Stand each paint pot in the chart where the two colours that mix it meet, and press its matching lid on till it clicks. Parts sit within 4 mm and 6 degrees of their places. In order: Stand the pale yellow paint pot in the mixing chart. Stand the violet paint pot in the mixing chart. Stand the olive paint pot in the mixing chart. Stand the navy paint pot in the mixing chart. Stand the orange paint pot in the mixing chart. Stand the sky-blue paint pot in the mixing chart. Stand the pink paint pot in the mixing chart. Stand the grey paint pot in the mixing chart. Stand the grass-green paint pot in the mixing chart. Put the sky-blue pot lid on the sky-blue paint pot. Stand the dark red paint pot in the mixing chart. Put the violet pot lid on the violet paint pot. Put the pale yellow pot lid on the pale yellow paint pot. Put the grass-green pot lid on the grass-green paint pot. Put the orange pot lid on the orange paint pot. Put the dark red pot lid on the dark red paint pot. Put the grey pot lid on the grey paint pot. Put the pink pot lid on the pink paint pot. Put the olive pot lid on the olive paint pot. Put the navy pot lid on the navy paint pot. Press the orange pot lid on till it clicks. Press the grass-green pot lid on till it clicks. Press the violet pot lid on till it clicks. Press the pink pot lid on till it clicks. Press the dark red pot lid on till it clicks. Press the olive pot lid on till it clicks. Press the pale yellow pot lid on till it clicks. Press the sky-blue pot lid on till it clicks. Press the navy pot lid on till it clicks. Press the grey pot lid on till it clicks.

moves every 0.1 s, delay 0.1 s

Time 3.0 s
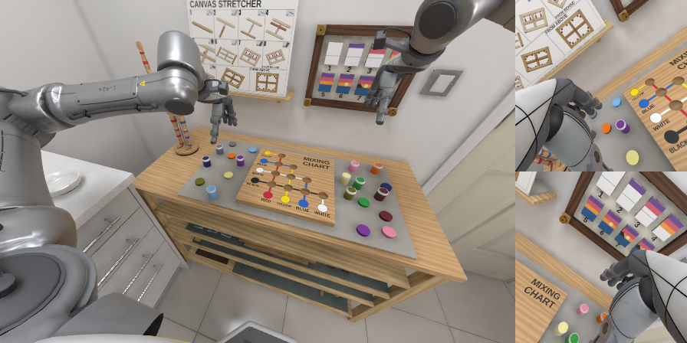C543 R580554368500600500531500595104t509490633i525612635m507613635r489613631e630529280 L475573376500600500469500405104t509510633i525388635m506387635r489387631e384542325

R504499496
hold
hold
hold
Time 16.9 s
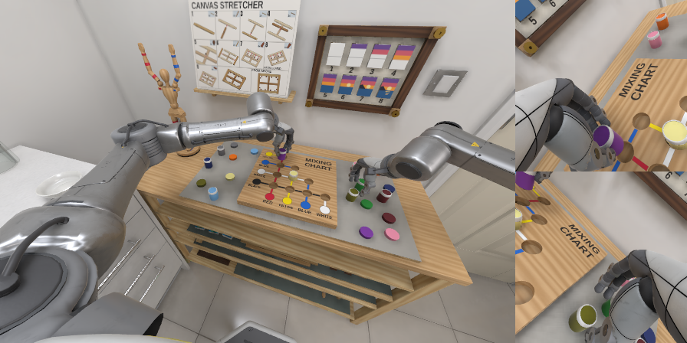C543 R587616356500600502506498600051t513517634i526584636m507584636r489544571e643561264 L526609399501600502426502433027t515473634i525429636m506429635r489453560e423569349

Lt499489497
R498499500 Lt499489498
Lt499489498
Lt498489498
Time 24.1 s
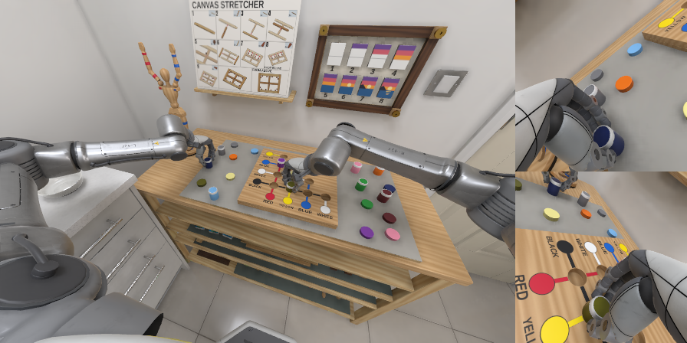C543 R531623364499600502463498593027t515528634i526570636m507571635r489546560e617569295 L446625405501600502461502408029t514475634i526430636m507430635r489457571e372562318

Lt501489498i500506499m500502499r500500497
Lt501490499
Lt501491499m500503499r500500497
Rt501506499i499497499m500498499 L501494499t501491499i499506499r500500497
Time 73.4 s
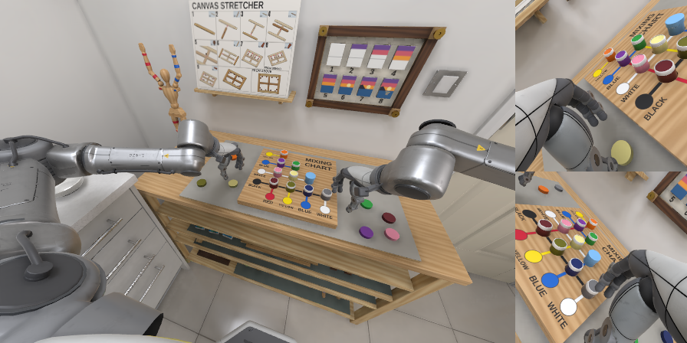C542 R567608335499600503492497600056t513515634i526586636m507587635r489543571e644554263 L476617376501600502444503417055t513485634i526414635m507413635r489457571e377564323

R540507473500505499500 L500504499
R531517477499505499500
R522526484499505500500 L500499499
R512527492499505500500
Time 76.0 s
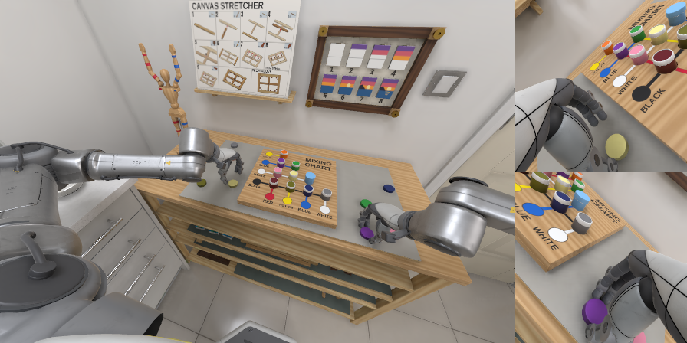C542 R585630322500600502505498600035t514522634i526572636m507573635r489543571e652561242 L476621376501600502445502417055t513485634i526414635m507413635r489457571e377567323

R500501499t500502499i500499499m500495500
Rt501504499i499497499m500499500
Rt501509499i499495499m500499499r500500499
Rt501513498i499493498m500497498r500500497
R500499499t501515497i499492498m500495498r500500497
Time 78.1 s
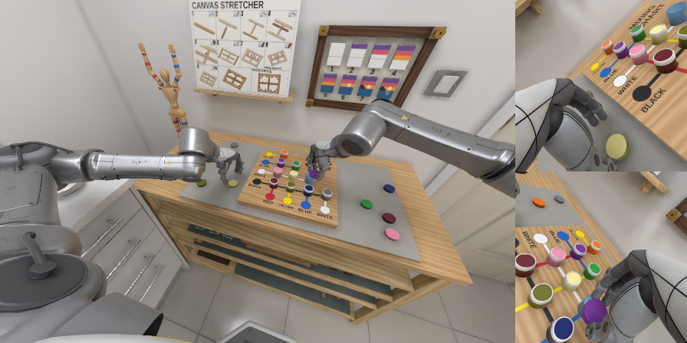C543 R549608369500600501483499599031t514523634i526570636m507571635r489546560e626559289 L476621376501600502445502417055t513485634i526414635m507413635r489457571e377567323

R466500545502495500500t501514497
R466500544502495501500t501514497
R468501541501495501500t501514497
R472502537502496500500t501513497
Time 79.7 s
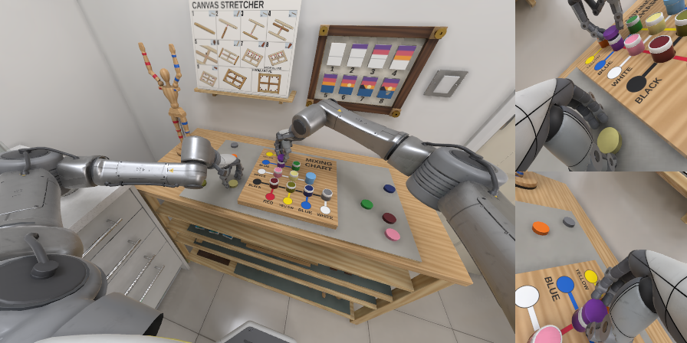C543 R526616400500600502471498596031t514523634i526570636m507571635r489546560e593564310 L476629375501600502445502417043t514479634i526420635m507420635r489457571e377570322

R501506498t500513498 Li500505500m500505500
R500504499t500513498 Lt501496500i500505500m500505500
R500503499t500513498 Lt501495500i500505500m500505500
R501501499t500514498 Li500505500m500505500
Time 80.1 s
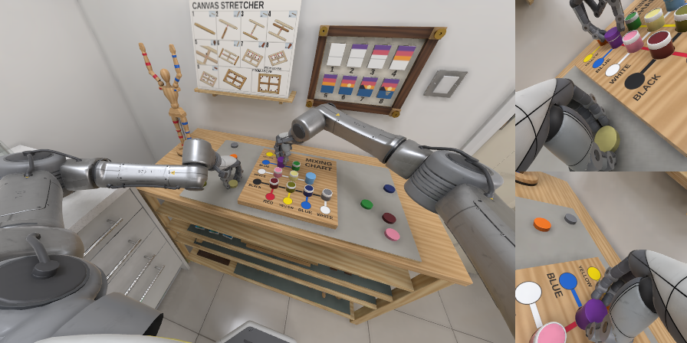C542 R526619400500600502471498596031t514523634i526570636m507571635r489546560e593566310 L476630376501600502445502417035t514477634i526426635m507426635r489457571e378572322

Rt500514498 Lt500499500i500499500m500502500
Rt500514497 Lt501494499i500501499m500501499
Rt500514497 Lt501489498i499504499m500503498r500499497
Rt500513497 Lt501486497i499506499m500505498r500500497
Rt500513497 Lt501486497r500500497
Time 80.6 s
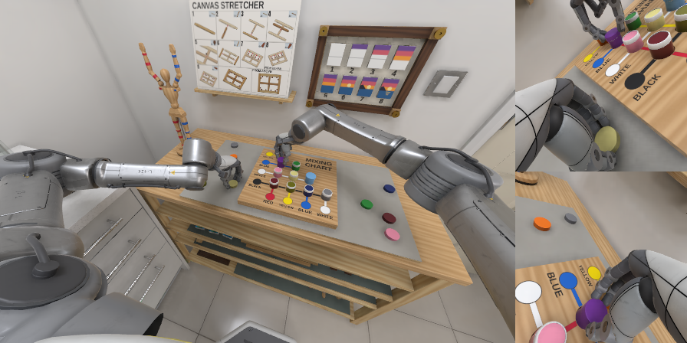C542 R526619400500600502471498596031t514523634i526570636m507571635r489546560e593566310 L476630376501600502445502417033t514477634i526427635m507428635r489456570e378572323

Rt500510498i499494498m500496499 Lt501487498m500505499r500500497
Rt500503500i500498500m500499500 Lt501487498r500500497
R500499499500501500500t500500501i500501500m500501500 Lt501487498r500500497
Rt500499500 Lt501487497r500499497
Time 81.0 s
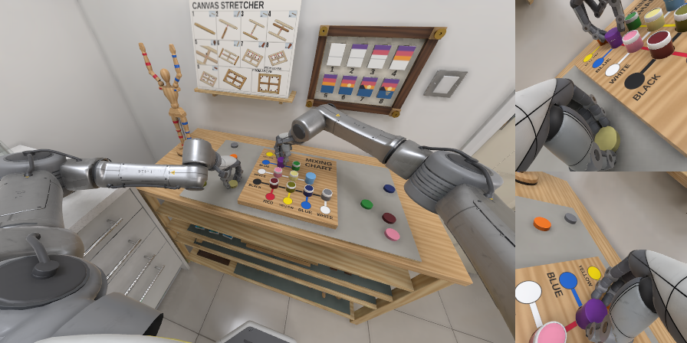C542 R526619400500600502471498596032t514523634i527570636m507571635r489546560e593566310 L476630376501600502445502417032t514476634i526428635m507428635r489456566e378572323

Ri500501500m500501500 L501499499t501487497r500499497
R501499499t500500499i500501500m500501500 L501490499t501487497r500499497
Rt500498500i500503500m500503500 L501478499t501488498i499506499r500499498
R501497498t499494500i500508500m500508500r500499503 L501464498501502500500t501488498m500506498
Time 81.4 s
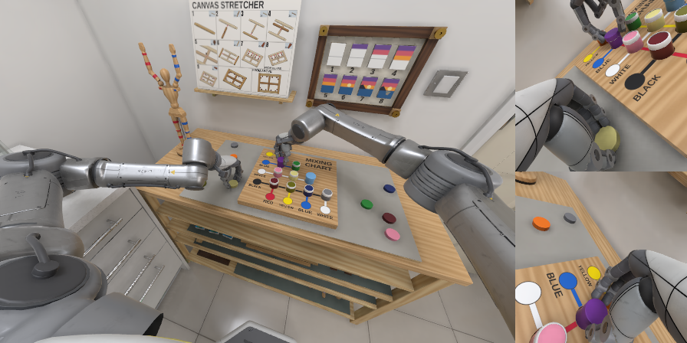C543 R526619400500600502472498596035t514521634i527572636m507572635r489546560e592566310 L476629376501600502445502417031t514475634i526427635m507428635r489455562e378571322

R500495498t499493500i499512500m500510500r500498506 L505457498500504500500t500488498r500498499
R501487498500502500500t499493499i499512499m500511500r500497507 L520459500500505500500t500488498
R503479497500504501500t500497499r500499506 L537466502500505500500t500488497
R515477490500505500500r500500505 L550479502500505500500t500488497
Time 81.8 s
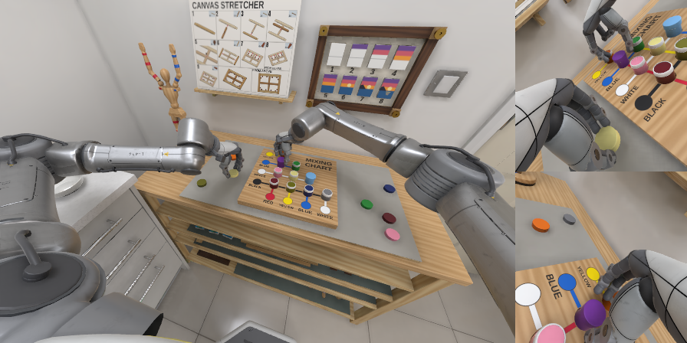C542 R526616400500600502473498596053t513514634i526584636m507583635r489544566e593564310 L479613376501600502441503419031t514475634i526428636m507428635r489453560e379562325

R528480481500505500500t500502500 L556491502500506500500t500488497e545511534
R539486472500505500500r500500502 L559497501500506500500t500488498e550511533
R545493467500504500500 L558498501500505500500t500488498e550510529
R548498465499504500500 L557499501501505500500t500488498
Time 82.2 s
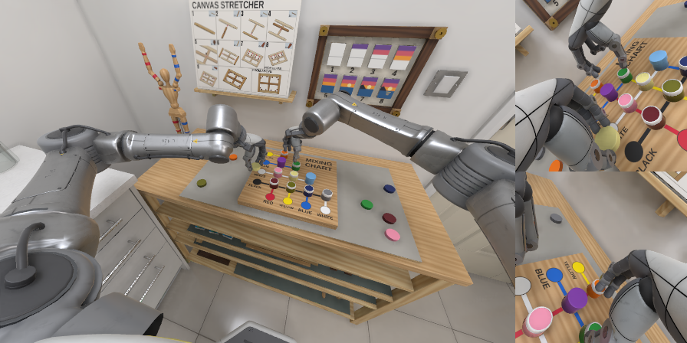C543 R536609393499600503480497598057t513514634i526587635m507587635r489544571e604559305 L502608377501600501435502424031t514475634i526427636m507428635r489453560e397565338

R548499466499505500500 L557499502501505500500t500488497
R547500466499505500500e539502468 L553500502501505500500t500488497
R548500466499505500500 L547501501501505499500t500488497
R548500465499505500500 L536505501501505499500t500488498
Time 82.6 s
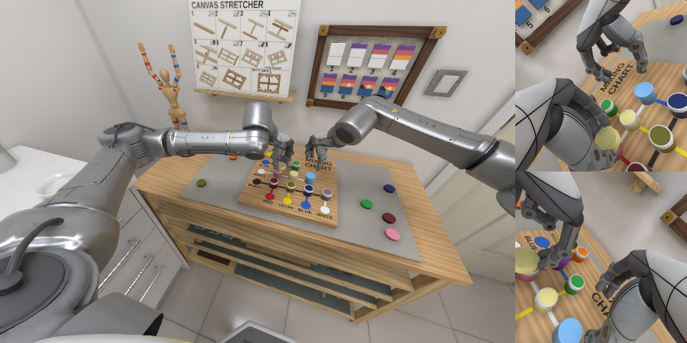C543 R555609379500600503487497599056t513515634i526587635m507587635r489544571e622559292 L525609378501600501429501429031t514475634i526427636m507428635r489453560e418569348

R548500465499504500500 L524509500500504499500t500488498
R547499466499504500500 L511507500t500488498
R547499466499505500500 Lt500488498
R547500466499505500500 Lt500488498
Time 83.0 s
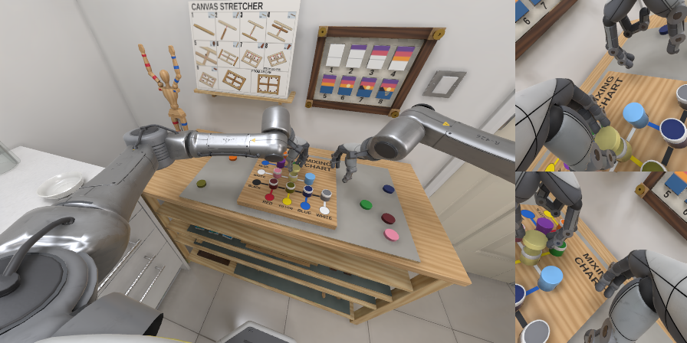C543 R575609365500600503493497600056t513515634i526587635m507587635r489544571e637558274 L536612378501600501425502433031t514475634i526428636m507428635r489453560e428572350

R545504468499505500500 Lt500488497
R538515473499505500500 Lt500488497
R528526480499504500500 Lt500488497
R515529488499504500500 Lt500488498
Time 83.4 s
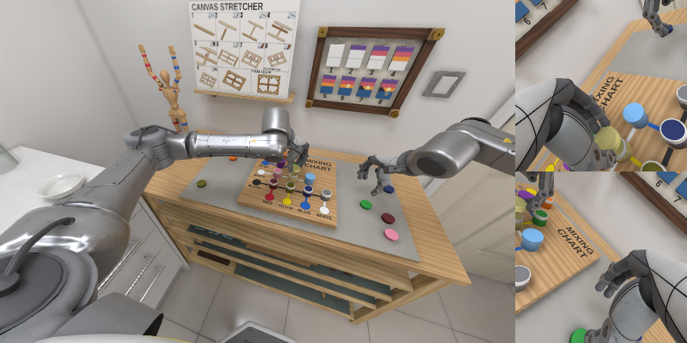C542 R594612352500600503501497600056t513515634i526587635m507587635r489544571e647556256 L536612379502600501426502433031t514475634i526427636m507428635r489453560e428572350

R505525495500503499500 Lt500488498
R500514499500502499500 Lt500488498
R499504499 Lt500488498
R499499499500500500500 Lt500488498
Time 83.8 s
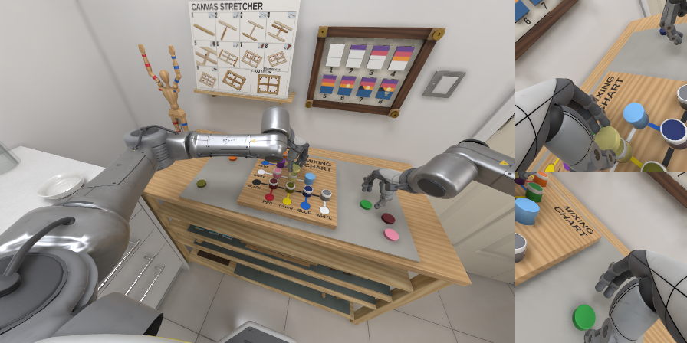C542 R598622349500600502505498600056t513515634i526587635m507587635r489544571e648560252 L536612379502600501426502433031t514475634i526428636m507428635r489453560e428572350

Lt500488497
Lt500488497
Lt500488497
Lt500488498
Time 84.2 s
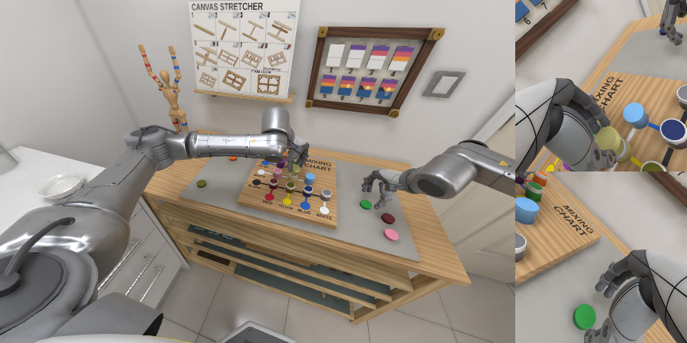C542 R598622349500600502505498600056t513515634i526587635m507587635r489544571e648560252 L536612379502600501426502433031t514475634i526427636m507428635r489453560e428572350

R498498500 Lt500488498
L498499499t500488498
R498499500 Lt500488498
Lt500488498
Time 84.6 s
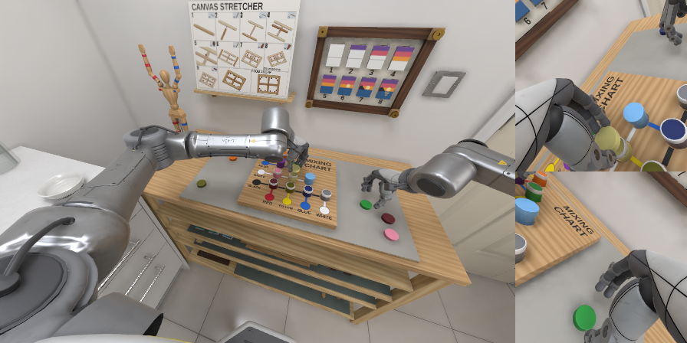C542 R598622349500600502505498600056t513515634i526587635m507587635r489544571e648560252 L536612379502600501426502433031t514475634i526428636m507428635r489453560e428572350

R499499499 Lt499488497
Lt499488497
R499505499t501504500i500496500m500496500 L499502500t499488497
R499515499t501505500i500495500m500495500 L499508500t499488498
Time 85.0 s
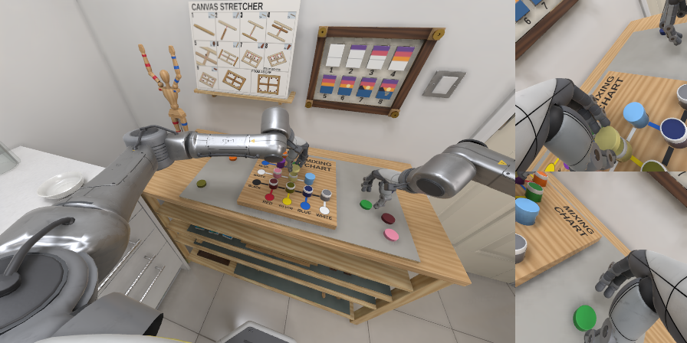C542 R598622349500600502505498600056t513515634i526587635m507587635r489544571e648560253 L536612379502600501426502433031t514475634i526428636m507428635r489453560e428572350

R499521499i500495500m500495500 L499513500t499488498
R499520499t501504500i500496500m500495500 L499513500t499488498
R499512499i500496500m500495500 L499510500t499488497
R499504499t500503500i500496500m500495500 L499507499t499488497i500506498
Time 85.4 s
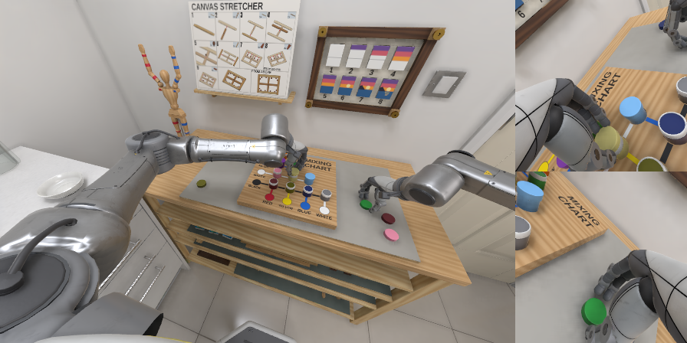C543 R598631349500600502505498600043t514521634i526581635m507580635r489544571e648564253 L536617379502600501426502433031t514475634i526428636m507428635r489453560e427575349

R499500499t500503500i500496500m500495500 L499505499501500500500t499488497
Rt501503500i500496500m500495500 L499503500t499488498
Rt501504500i500496500m500495500 L499502500t499488498
Ri500496500m500495500 Lt499488498
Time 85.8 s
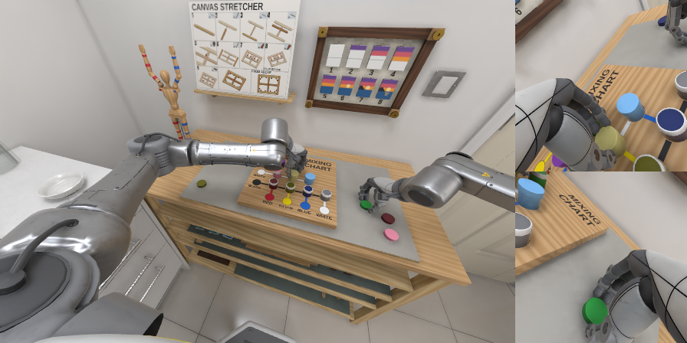C542 R598631349500600502505498600036t514522634i526575635m507573635r489544571e648564253 L536619379501600502426502433031t514475634i527428635m507428635r489453560e428577349

Rt500501500i500496500m500498500 Lt499488498
Rt500499500i500496500m500500499 Lt499488498
Ri500496500 Lt499488497
Rt500505500i499500500m500497500 Lt499488497
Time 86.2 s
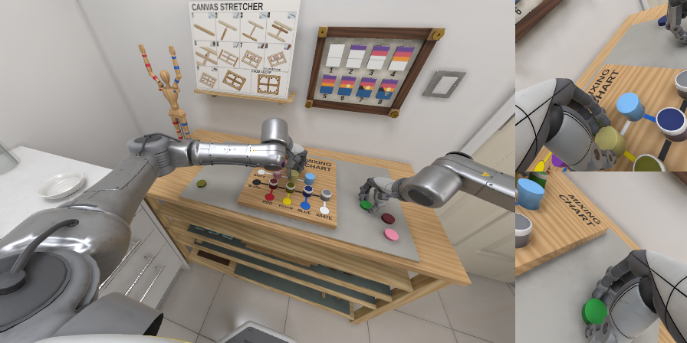C542 R598631349500600502505498600034t514522634i526571635m507572635r489544571e648564253 L536620379501600502426502433031t514475634i527428635m507428635r489453560e428577349

Rt501510499i499499499m500495499r500500498 Lt499488497
R499495499t501514498i499497499m500494499r500500497 Lt500494499i499503499m500503499
R499485499t501513498i500495499m500494498r500500497 L499499499500499500500t500500501i500501500m500501500
R498471500501499500500t501513498i500494499m500493498r500500497 Li500499500m500499500
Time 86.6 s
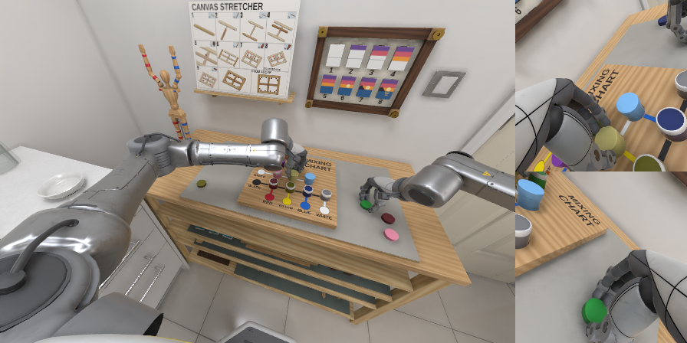C542 R598630349500600502505498600032t514524634i525572635m507571636r489544569e647564253 L536620379501600502426502433032t514476634i526428635m507428635r489453560e428577349

R497459500500497500500t501512498r500500497 Lt500501500
R490457506500496500500t501512497r500500497 Li500499500m500499500
R477461517500495500500t501512497r500501497 Lt500501499i500499500m500499500
R465472527500495500500t501512497r500501497 L499499500t499504500i500495500m500494500
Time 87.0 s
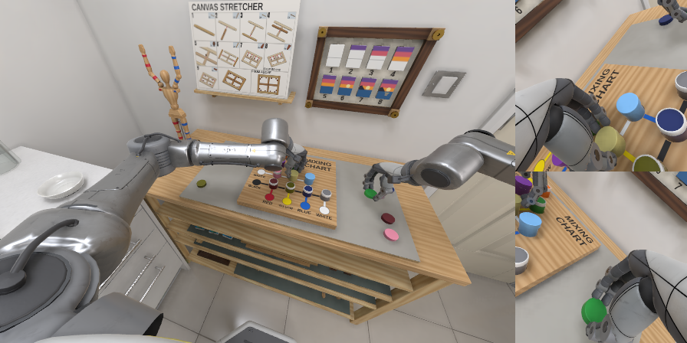C542 R595614351500600503501497600031t514524634i526571635m507571636r489544565e648557254 L536619379501600502426502433035t514478635i527426635m507427636r489453560e428577349

R457486533500495500500t501512498m499492497r500501497 L499498500t499506500i500491500m500490500r500502505
R454496534500496500500t501512498r500501497 L499492500500499500500t499508500i499489500m500488500
R453498534500496500500t501512498 L499482499500497500500t499505500i499492500r500501506
R453498534501495500500t501512498r500501499 L491476503500496500500t500502500r500501506
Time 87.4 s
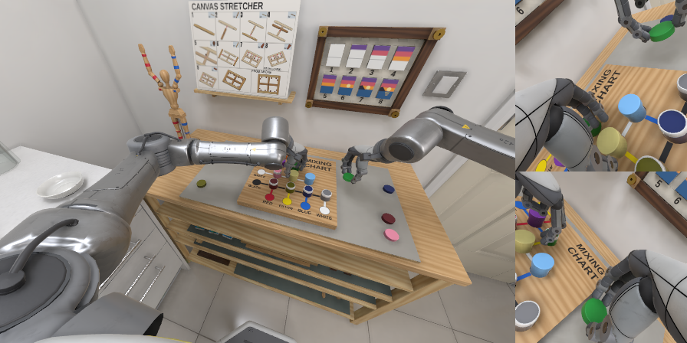C543 R578609365499600502494498600031t514523634i526571635m506570636r489545561e639557271 L536618379501600502427502432053t513485634i526416635m507415636r489455565e428576349

R453499534501495499500t501513498r500501499 L478476511500496499500
R453499534501495499500t501513498 L465483520500496500500r500501503e474484497
R453499535501496500500t501513498 L456491527500496500500
R456500533501496500500t501512498 L452496529500496500500
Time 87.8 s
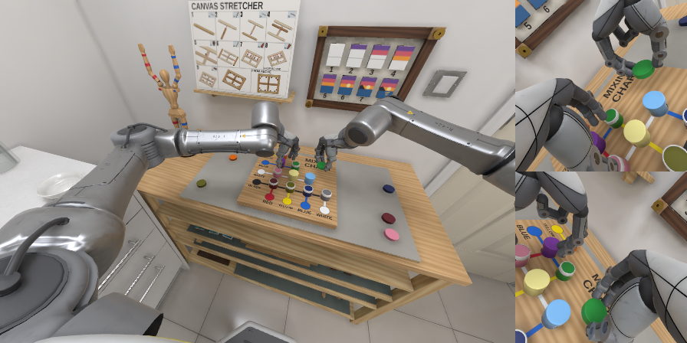C543 R558608380500600501487499599031t514523634i526571635m506570636r489546560e625558289 L526609385501600502431502427056t513486634i526414635m507413636r489456570e422570349

R460500530501495500500t501512498 L451498529500496500500r500500501
R467503524502496500500t501513498 L451499529500496500500
R477508518502497501500t501513498 L451499529500496500500
R487508510501498501500t501513498 L452499529500496500500e476492489
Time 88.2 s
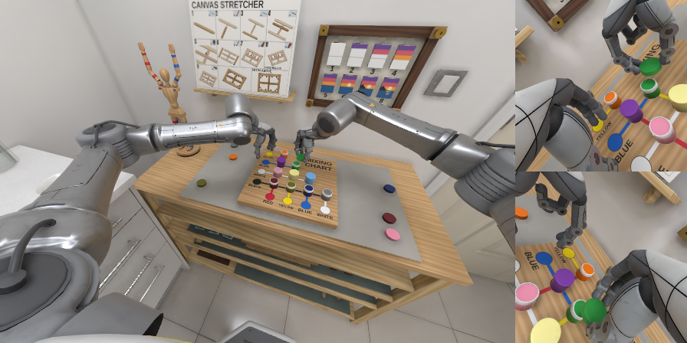C543 R543609392500600502481498598031t514523634i526571635m506570636r489546560e609559302 L505608398502600502435502424056t513486634i526414635m507413636r489456571e408566344

R496505503t501512497 L453498529500496500500e479490490
Rt501512497 L452499529501496501500
R501499499501500500500t500512497 L452501528501496501500
R501498499t500512498 L457508525500496500500
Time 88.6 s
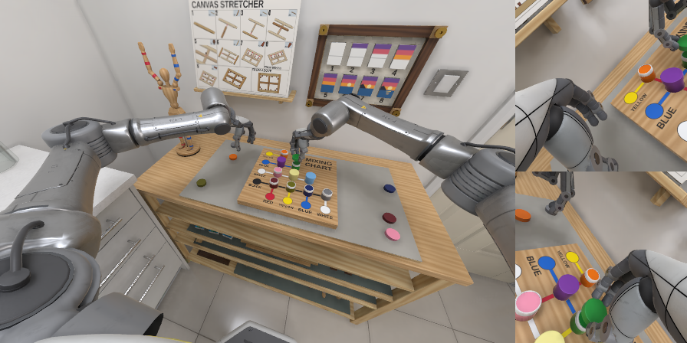C543 R541611394499600502480498598031t514523634i526571635m506570636r489546560e605561304 L484608412501600502440502420056t513486634i526414635m507413636r489456571e397562339

Rt500512498 L466520520500496500500
Rt500512498 L478528513501496500500
Rt500513498 L490527506501497501500
Rt500513498 L497520500500498501500
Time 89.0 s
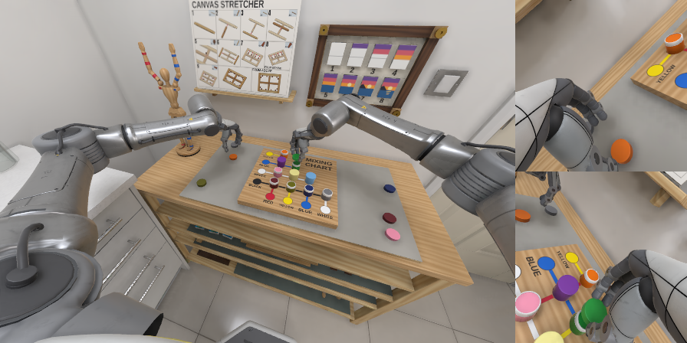C543 R541611394499600502479498598031t514523634i526571635m506570636r489546560e606561304 L472617420502600502444502417056t513486634i526414635m507413636r489456571e393565336

Rt500513498 L501508498
Rt500513498 L501501498
Rt500513497
Rt500513497
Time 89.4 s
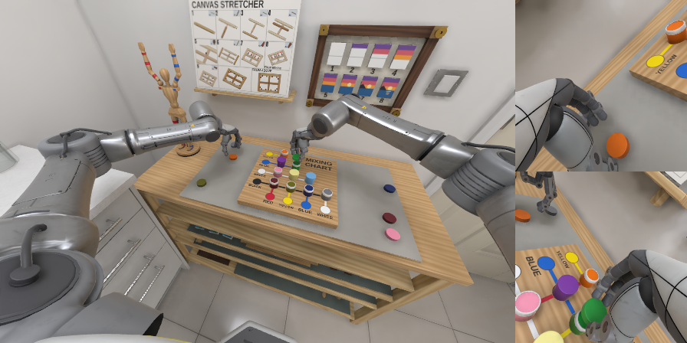C543 R541611394499600502480498598031t514523634i526571635m506570636r489546560e605561304 L471621420501600502445502416056t513486634i526414635m507413636r489456571e393568335

Rt500512497
Rt500512498
R502499498t500512498 L503498498
Rt500512498
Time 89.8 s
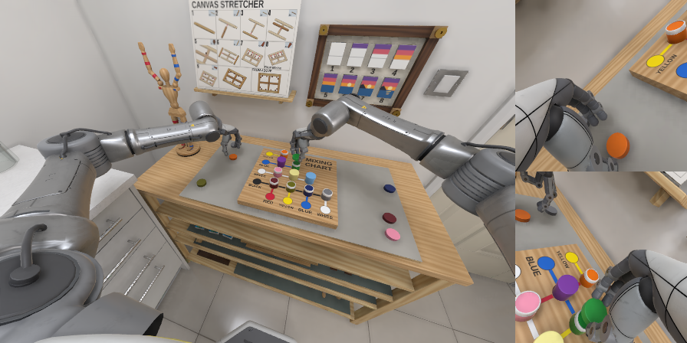C543 R541611394499600502479498598031t514523634i526571635m506570636r489546560e605561304 L471621420501600502445502416056t513486634i526414635m507413636r489456571e393568335

Rt500513498
Rt500513498
Rt500513498
Rt500513497 L500500499t500499500i500501500m500502500
R501505499t500513497 L500509499t501495500i500505500m500505500
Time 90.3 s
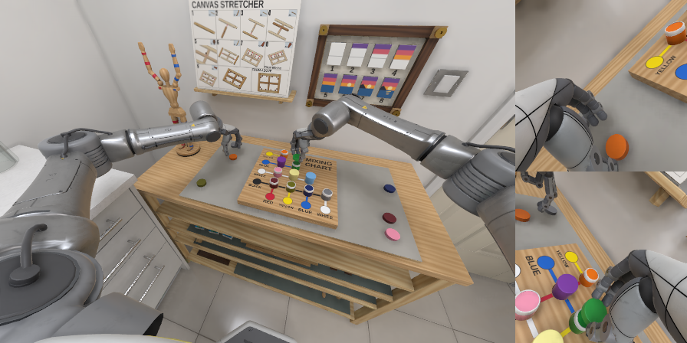C543 R541611394499600502480498598031t514523634i526571635m506570636r489546560e606561304 L472621420501600502445502416056t513486634i526414635m507413636r489456571e393568336

R501511499t500512497 L500518499m500506500
R501514499t500512498 L500521499t501495500i500505500m500506500
R501512499t500512498 L500517499t501495500i500505500m500506500e504508501
R501509498t500512498 L501510498i500505500m500506500
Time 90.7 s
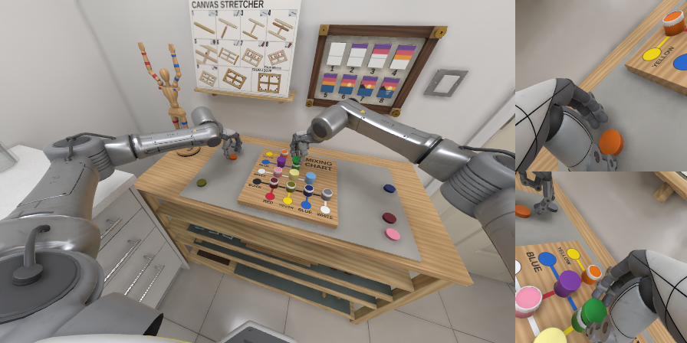C543 R541615394499600502479498598031t514523634i526571635m506570636r489546560e606563304 L472627420501600502445502416046t513481634i526419635m507419636r489456571e394571335

R501506498t500513498 Lt501496500i500505500m500506500
R501504498t500513498 Lt501495500i500505500m500506500
R500503499t500512498 Lt501495500i500505500m500506500
Rt500512498 Lt500497500i500505500m500501500
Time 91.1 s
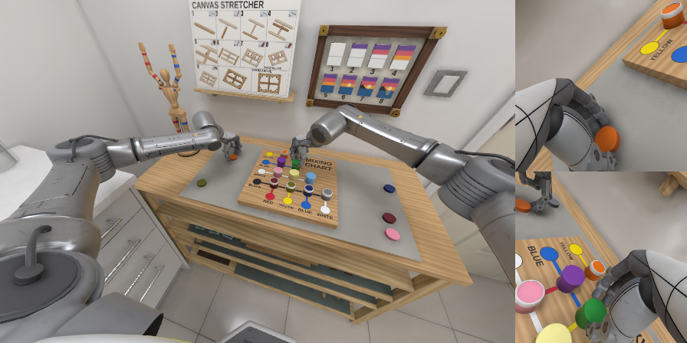C543 R541618394499600502480498598031t514523634i526571635m506570636r489546560e606565304 L472630420501600502445502416035t514477635i526425635m507427636r489456571e394572336

R501500499t500512498 Lt500499499i500505500
Rt500512497 Lt501494499i500501500m500503499
Rt500513497 Lt501489498i499502499m500506498r500500498
Rt500513497 Lt502485498i499504499m499507498r500500497
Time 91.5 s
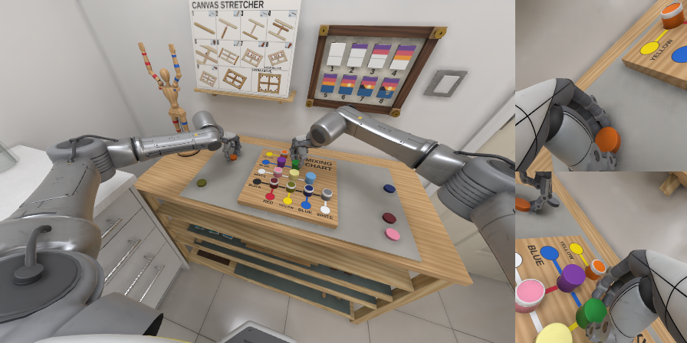C543 R541619395499600502479498598031t514523634i526571635m506570635r489546560e606565304 L472630420501600502445502416033t514478634i526429636m507428636r489456571e394572336

Rt499512498 Lt501485497i499505498r500500497
Rt499510499i499496499m500494498 L501499499t501485497r500500497
Rt500504499i500498499m500498499 L501491499t501486497m500506498r500500497
R500499499500501500500t500500499i500501500m500501500 L501479499t501486498r500500497
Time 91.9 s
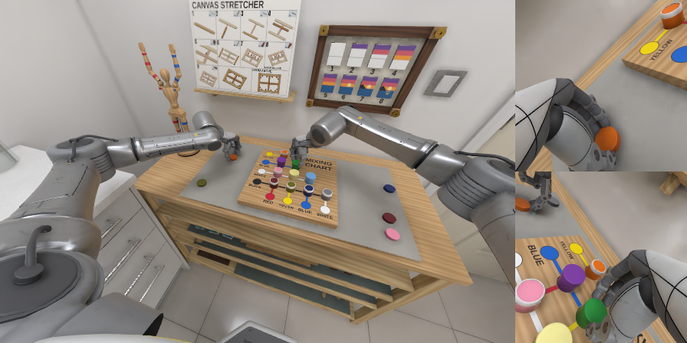C543 R542619395499600502480498598031t514523634i526571635m506570635r489546560e606565304 L472630420501600502445502416031t514476634i526428635m506429636r489456568e394572336

L502465499501502500500t501487498i499506499r500500497
Rt500499500i500501500m500501500 L504457498500504500500t501487498r500499497
Ri500501500m500501500 L518458497500505500500t501487497r500499497
R501498498t500498500i500503500m500503500 L534464496500505500500t501487497r500499497
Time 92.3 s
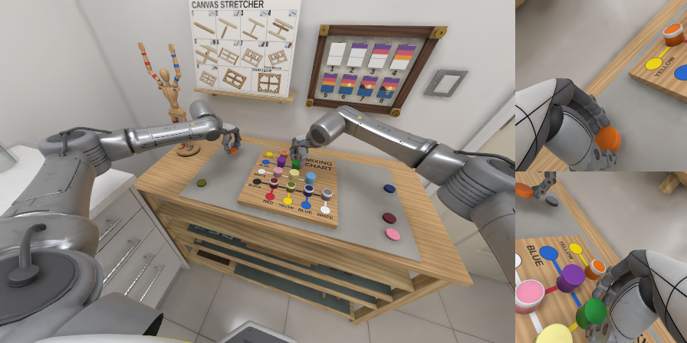C543 R541619394500600502480498598034t514521634i526572635m506571635r489546560e605565304 L472618420501600502443502418031t514476635i525428635m507429636r489456564e393566336

Rt499495500i500508500m500508500r500499503 L548478495500505500500t501487497r500499498
R501497499t499493500i500511500m500512500r500498506 L555489494500506500500t500487497e536499520
R500489499500501500500t499493500i500511500m500512500r500498508 L557497494500506500500t500487497r500499499
R501480498500502500500t499496500m500507500r500498507 L557498494500505500500t500487497
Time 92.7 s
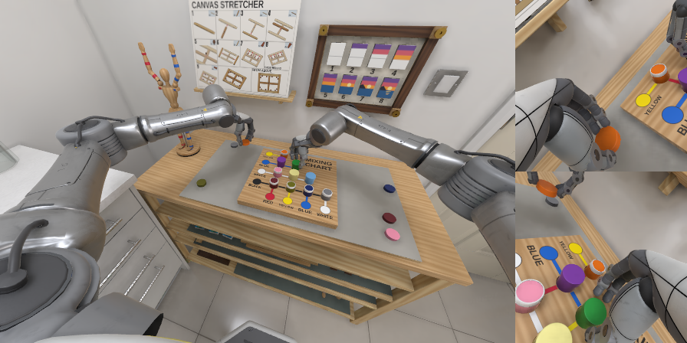C543 R541618394500600502480498598047t513517634i526580635m506580636r489545563e605565303 L490608418501600502437502423031t514476634i525428635m507429636r489454561e403563342

R510476490500502500500t500499500r500499505 L557499493500505500500t500487498
R521478480500502500500t500502500 L557499493501505500500t500487498
R532484472500502500500 L554499494501506500500t500487498
R538492467500502500500 L549500494501506500500t500487497
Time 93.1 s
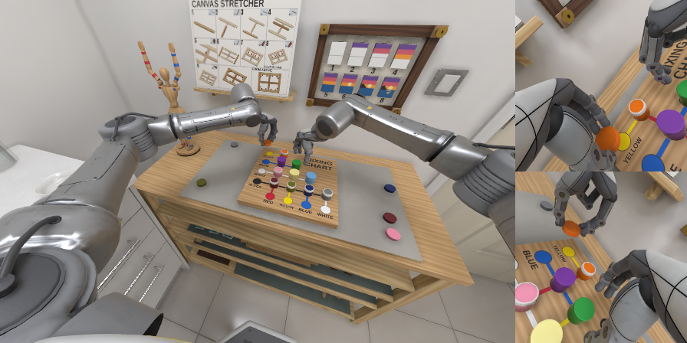C543 R545609390500600502483498599057t513513634i526587635m506587636r489543571e611559301 L514607416501600501431502428031t514476634i525428635m507429636r489454560e421564349

R540498465500502500500 L537504496501504499500t500487497
R540499465499502500500 L525509497500503499500t500487497e522504502
R540499465499502500500 L512507498t500487497
R541500464499502500500r500500501 Lt500487497
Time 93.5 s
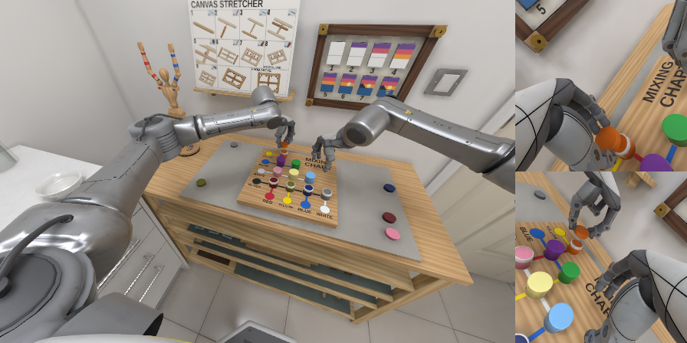C543 R561608377500600503486497599056t513515634i526587635m506587636r489543571e626557288 L530610414501600501426502433031t514476634i525428635m507429636r489454560e434566351

R540500464499502500500e532503460 Lt499487497
R540500464499502500500e529500459 Lt499487497
R541500464499502500500e527497457 Lt499487498
R541499465499502500500 Lt499487498
